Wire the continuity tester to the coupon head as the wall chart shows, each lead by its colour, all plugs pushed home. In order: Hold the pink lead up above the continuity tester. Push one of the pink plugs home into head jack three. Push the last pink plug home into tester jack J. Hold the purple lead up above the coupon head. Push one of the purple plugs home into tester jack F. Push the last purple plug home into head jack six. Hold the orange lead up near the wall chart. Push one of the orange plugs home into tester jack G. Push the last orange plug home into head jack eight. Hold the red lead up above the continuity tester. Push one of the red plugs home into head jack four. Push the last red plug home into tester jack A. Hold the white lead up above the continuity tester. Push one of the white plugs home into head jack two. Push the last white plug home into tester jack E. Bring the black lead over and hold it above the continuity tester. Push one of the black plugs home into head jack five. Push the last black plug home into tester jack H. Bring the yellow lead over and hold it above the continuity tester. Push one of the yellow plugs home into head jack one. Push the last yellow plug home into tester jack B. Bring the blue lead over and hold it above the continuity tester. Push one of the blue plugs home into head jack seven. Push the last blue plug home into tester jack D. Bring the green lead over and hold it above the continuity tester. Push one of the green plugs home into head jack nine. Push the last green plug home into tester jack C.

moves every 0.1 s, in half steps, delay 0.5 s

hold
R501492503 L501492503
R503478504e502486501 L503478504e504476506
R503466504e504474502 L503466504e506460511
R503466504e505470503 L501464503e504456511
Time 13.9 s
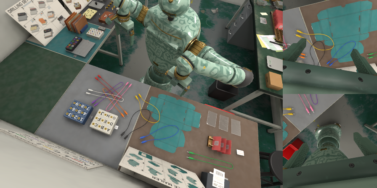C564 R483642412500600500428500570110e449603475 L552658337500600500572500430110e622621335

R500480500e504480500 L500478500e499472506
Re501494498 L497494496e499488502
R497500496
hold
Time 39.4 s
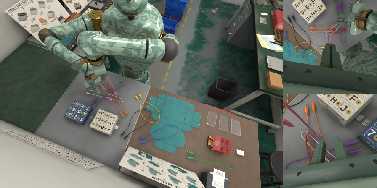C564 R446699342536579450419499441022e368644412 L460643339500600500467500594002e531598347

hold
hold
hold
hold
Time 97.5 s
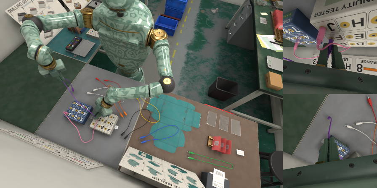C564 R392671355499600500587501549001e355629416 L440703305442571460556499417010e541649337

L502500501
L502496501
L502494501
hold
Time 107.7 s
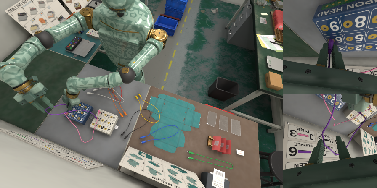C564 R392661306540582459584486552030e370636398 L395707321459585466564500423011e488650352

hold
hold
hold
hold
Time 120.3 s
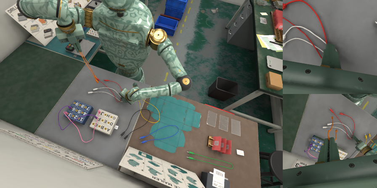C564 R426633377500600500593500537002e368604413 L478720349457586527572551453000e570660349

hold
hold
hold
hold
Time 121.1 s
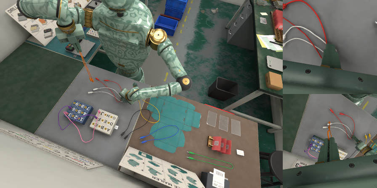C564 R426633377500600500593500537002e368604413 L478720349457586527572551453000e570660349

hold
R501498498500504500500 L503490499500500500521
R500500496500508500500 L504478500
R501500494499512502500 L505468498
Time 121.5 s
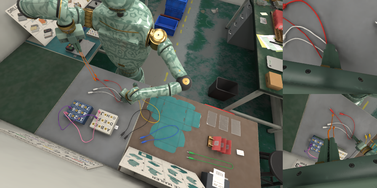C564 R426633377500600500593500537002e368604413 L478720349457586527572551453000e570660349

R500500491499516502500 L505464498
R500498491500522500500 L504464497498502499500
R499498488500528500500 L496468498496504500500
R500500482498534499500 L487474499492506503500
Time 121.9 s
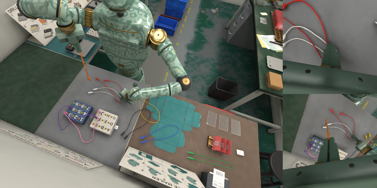C564 R426633376500600500594500535002e369604413 L478719349456586528572552453020e571659349

R500500480498540499500 L483480499487510505500
R499500478500546500500 L477480498481512507500
R498500475500550500500 L470482499477514507500
R500500471499554502500 L467482500477516507500
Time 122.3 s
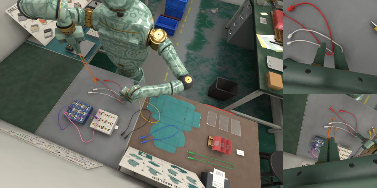C564 R426633374500600500598500519002e370604412 L478711348457586527571551452021e572656348

R498500471499558502500 L467482500477516507500
R498498471498560499500 L467482500477516507500
R498498471498560499500 L468482498477516507500
R498500471500558500500 L468482498477516507500
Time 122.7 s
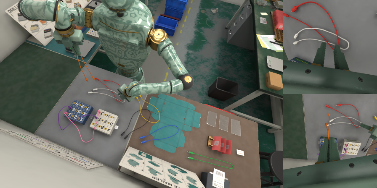C564 R426633369500600500599500485002e371605410 L473707347455587519564546439021e569654346

R501500470499558502500e517512477 L467482500477516507500
R501500470499560502500e516512479 L467480500477516507500
R498500471498560499500 L467480500477516507500
R497498472498556499500 L468480498476514509500
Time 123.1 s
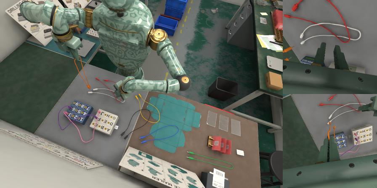C564 R425633362500600500582500443002e374606406 L466703347453588509554537424021e563652344

R499498473499554502500 L467482500476514509500
R501498474499550502500e519490493 L467482500477516507500
R500502476498544499500 L467482500479516508500
R498514481498538499500 L467484500479514508500
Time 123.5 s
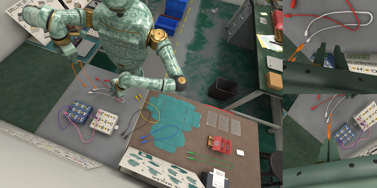C564 R425633355500600500549500413002e378608402 L458699346449586500542525413021e558650341

R499530484500534500500 L468490498480514506500
R500546487499528502500 L470502497485510504500
R501554489500522500500 L477512498489506504500e480498495
R501546494500516500500 L480520500495504502500e482492496
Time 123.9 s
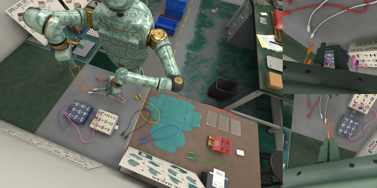C564 R425633350499600500517500401002e381607400 L452695346445583493532513406021e553649340

R501532498500512500500 L486522498497502501500e486498498
R501520498 L489518499
R500512500 L494514499
hold
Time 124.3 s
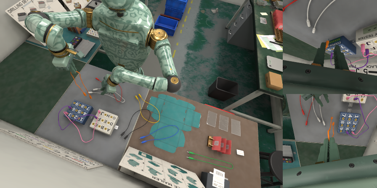C564 R425643346500600500491500400002e380614397 L444695345440579487522501403021e548648338

L499502502
hold
hold
hold
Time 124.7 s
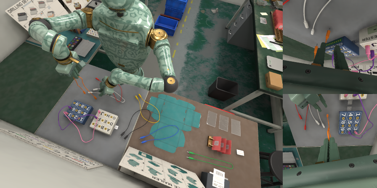C564 R425648345500600500485500401002e379618396 L442699345440579487522500402021e545649338

hold
hold
R502500501
hold
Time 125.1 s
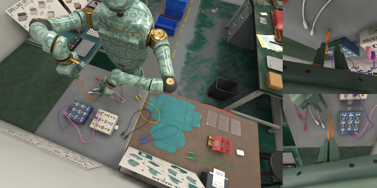C564 R425648345500600500485500401002e379619396 L442700345440579487522500402021e545649338

hold
R499494502
R501488503
R502488501
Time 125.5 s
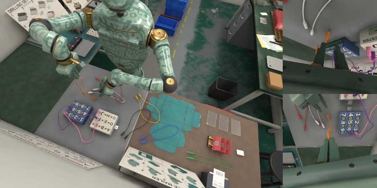C564 R425648345500600500485500401002e379619396 L442700345440579487522500402021e545649338

hold
hold
hold
hold
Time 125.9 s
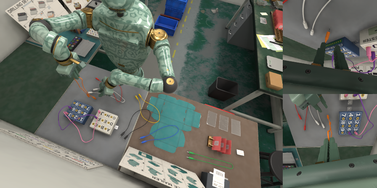C564 R425648345500600500485500401002e379618396 L442700345440579487522500402021e545649338

hold
hold
hold
hold
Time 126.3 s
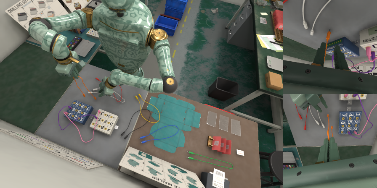C564 R425647345500600500486500401002e380617396 L442700345440579487522500402021e545649338

R501504503
R499506502
R499504502
hold
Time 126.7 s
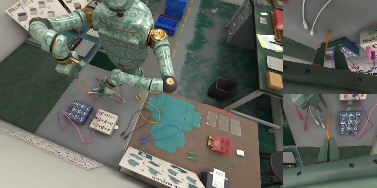C564 R425647345500600500485500401002e380617396 L442700345440579487522500402021e545649338

hold
hold
hold
hold
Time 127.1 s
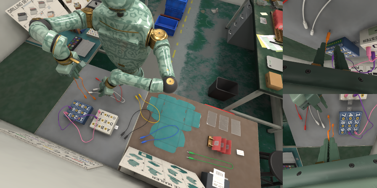C564 R425648345500600500485500401002e379618396 L442700345440579487522500402021e545649338

hold
hold
hold
L486508502498500490513e468482494
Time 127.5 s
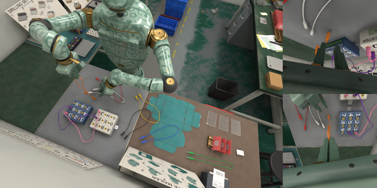C564 R425648345500600500485500401002e379618396 L442700345440579487522500402021e545649338

L471520502496500480500e431462492
L455530501494500471500
L449538500491500467500
L458540500492500474500
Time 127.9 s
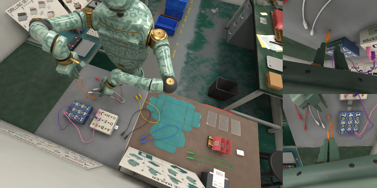C564 R425648345500600500485500401002e379618396 L442700345440579487522500402021e545649338

L469536496496500485500
L480532495499500493500e459502507
L486528496499500497500e473496505
L493516497e488496503
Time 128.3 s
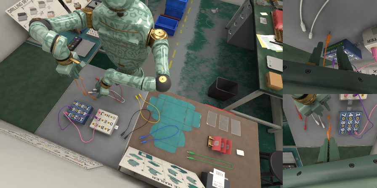C564 R425648345500600500485500401002e379618396 L434705345453587484521493402034e525642337

hold
hold
hold
hold
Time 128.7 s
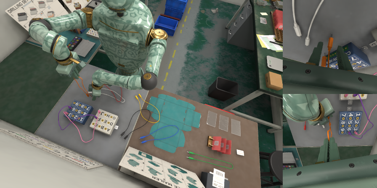C564 R425648345500600500485500401002e379618396 L428713344463591482520489403034e515642339

hold
L499498502500500500466
hold
hold
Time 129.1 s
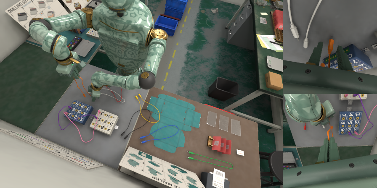C564 R425648345500600500485500401002e379618396 L427715344463591482520488403034e514642339

L502500501
hold
hold
hold
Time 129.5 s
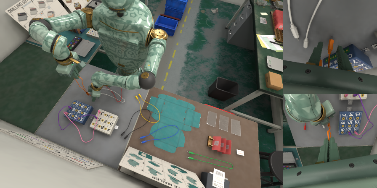C564 R425648345500600500485500401002e379618396 L427715344463591482520488403020e514642339

hold
hold
R502478501 L505478498500498500500
R502456501 L511456494
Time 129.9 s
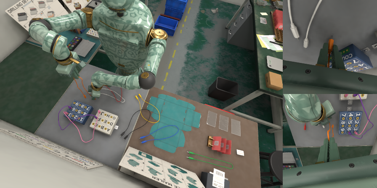C564 R425648345500600500485500401002e379618396 L427715344463591482520488403011e514642339

R506444501 L530440483500494504500
R511446501 L548436474500490509500
R516450499 L558434465500488509500
R518458500 L562434463500486509500
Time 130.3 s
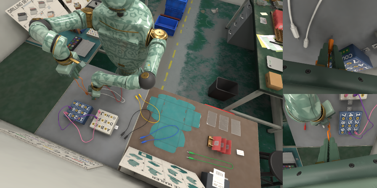C564 R425647345500600500485500401002e380617396 L427714344463591482520489403011e515641339

R520472500 L562434461500486509500
R522488501 L561438460500486509500
R521518499 L557448449499484511500
R521548499 L554458441501482512500
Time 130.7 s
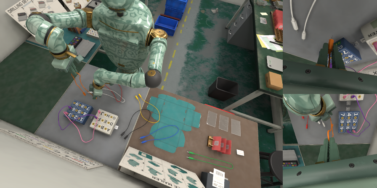C564 R426636345500600500486500401002e385608397 L435702339460589480526490404011e528633338

R520576500 L549474428500480513500
R517588501 L544486419500480515500
R513580501 L537502425500480513500
R508562502 L530514435499482511500
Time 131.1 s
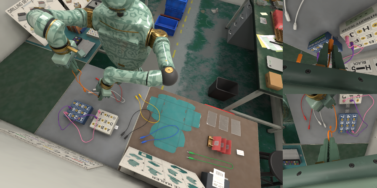C564 R431632345500600500485500401002e388607396 L448688330456586475537492407010e545629339

R504544502 L519534460498490508500
R502530501 L508552484498496504500
R501516503 L503554495
R501508503 L500544500
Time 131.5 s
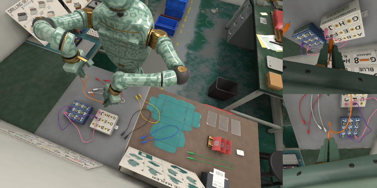C564 R435648344500600500486500401002e385619392 L459683314451582469550497414010e557632341

L499524502
hold
R500498500 L501500503
hold
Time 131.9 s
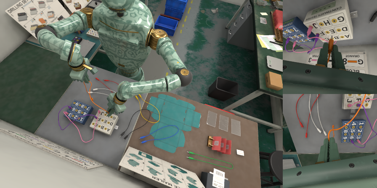C564 R436657344500600500485500401002e384625391 L462692307450579465556499417010e559638341

hold
hold
hold
L502508505502500501500
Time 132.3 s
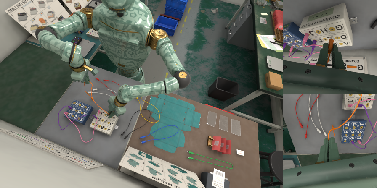C564 R436658344500600500485500401002e384625391 L462697306450579465556499417010e559640341

L503516508
L503518508
L503514504
L502514501
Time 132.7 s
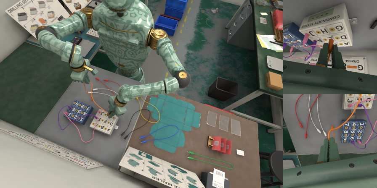C564 R436658344500600500485500401002e384625391 L462697307450579465556499417010e559640341

L500512500
L500510500
hold
hold
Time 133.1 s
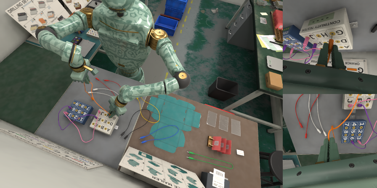C564 R436658344500600500485500401002e384625391 L463700308450579466556500417010e559642341

hold
hold
L499504502
L499508502
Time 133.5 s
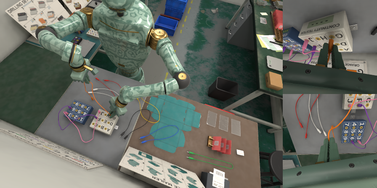C564 R436658344500600500485500401002e384625391 L463702308450579466556500417010e559643341

L499514502
L500518500
L500522500
L500524500
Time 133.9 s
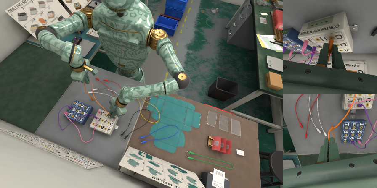C564 R436658344500600500485500401002e384625391 L463702308450579466556500417010e559643341

L499518502
hold
L500516500
hold
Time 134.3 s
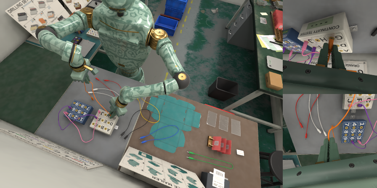C564 R436658345500600500485500401002e384625391 L463703308449579465556499417010e559644342

L500510500
L500504500
L500500500
L500496500
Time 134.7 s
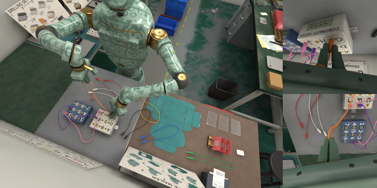C564 R436658345500600500485500401002e384625391 L463704308449579465556499417010e559644342

hold
L499494502
hold
hold
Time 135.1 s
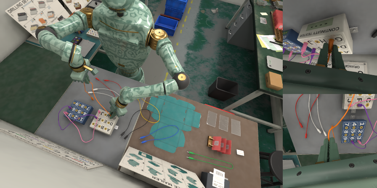C564 R435658344500600500485500401002e384625391 L463704308450579466556500417010e559644341

L499494502500500500511
hold
hold
hold
L507492503
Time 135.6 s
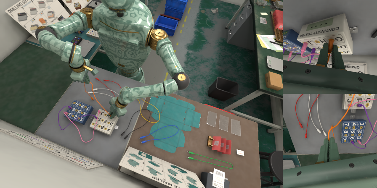C564 R436658344500600500485500401002e384625391 L463704308450580466556500417010e559644341

L517476510
L530454521
L541434530
L549430543
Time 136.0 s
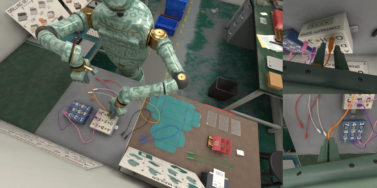C564 R436658344500600500485500401002e384625391 L463703308450580466556500417021e559643341

L551440557500502500500
L544462576500506500500
L530484596500508500500
L512500603500510500500
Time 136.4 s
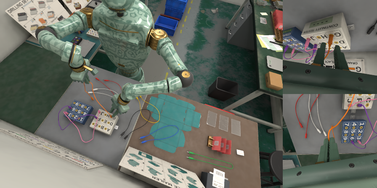C564 R436658344500600500485500401002e384625391 L470692313450579466556500417021e566639344

L491508595500510500500
L465514581503510499500
L437518563503510499500
L415522551500510500500
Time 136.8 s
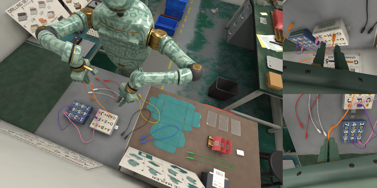C564 R436658344500600500485500401002e384625391 L478685328448579467553500415021e578635351

L403524543500508500500
L402526536500506500500
L409528528499506502500
L430532518501506503500
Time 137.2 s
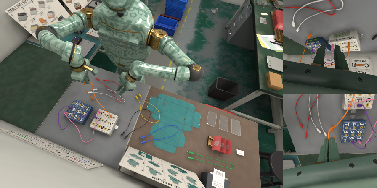C564 R436658344500600500485500401002e384625391 L471687345446579471547500412021e570636347

L455532506
L478524499
L493510497
hold
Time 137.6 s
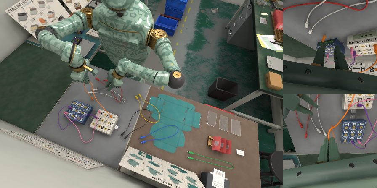C564 R435658344500600500485500401002e384625391 L450693352445579473543499410021e545639338

hold
hold
L484514492496500498513
L466532484493500497500
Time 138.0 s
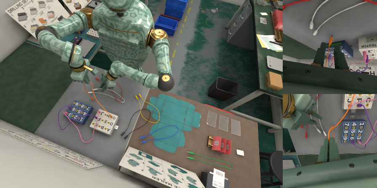C564 R436658344500600500485500401002e384625391 L443699353444579475541500409021e538642337

L450546474489500495500
L445552472489500495500
L446544473490500498500
L455532474
L464522479
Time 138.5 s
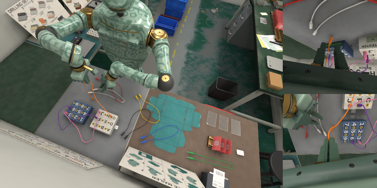C564 R436658344500600500485500401002e384625391 L440702351445579473541497409021e534644337

L470516484
L481508489
hold
hold
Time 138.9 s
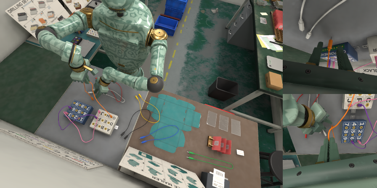C564 R435658344500600500485500401002e384625391 L429711345447578468541491409034e522649338

hold
hold
L502498501500500500466
hold
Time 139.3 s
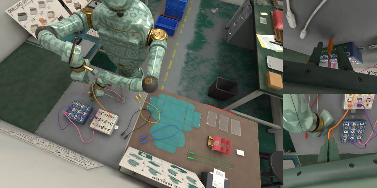C564 R436658344500600500485500401002e384625391 L424714342447578468541490409034e519651339

hold
hold
hold
hold
R480486491495500496500 L497476501
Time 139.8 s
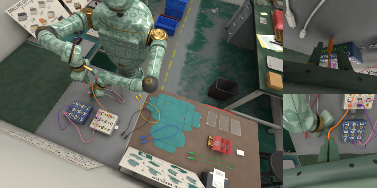C564 R436658344500600500485500401002e384625391 L424714342447578468541490409011e519651339

R459472474491500491500 L496452500500498500500
R456462442483502483500 L492430498502494501500
R465462409477500478500 L487416494502492501500
R469476393473500477500 L483410490504492500500
R463494390470500475500 L478416485506490501500
R453518392467500471500 L464438474505488503500
